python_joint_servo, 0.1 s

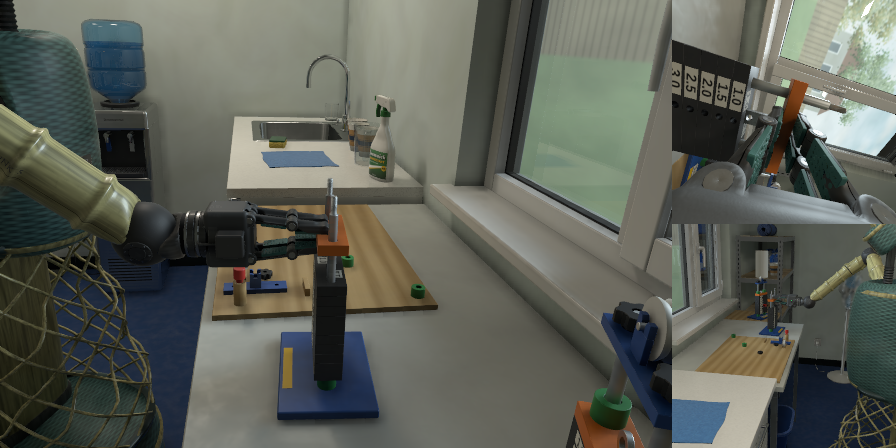R joints 137 48 15 111 -46 45 73, 880 -348 236, 95 32 2, -2 0 100, 15. Torso joints 619. Base. Camera 1065 -972 494, -23 91 -35, 97 26 4
arm.servo_j([2.387, 0.843, 0.263, 1.936, -0.806, 0.777, 1.266])
arm.gripper.move(0.015)
torso.move(0.619)
base.move(0.000, 0.000, 0.000)

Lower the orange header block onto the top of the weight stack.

arm.servo_j([2.350, 0.844, 0.271, 1.930, -0.818, 0.802, 1.264])
arm.gripper.move(0.007)
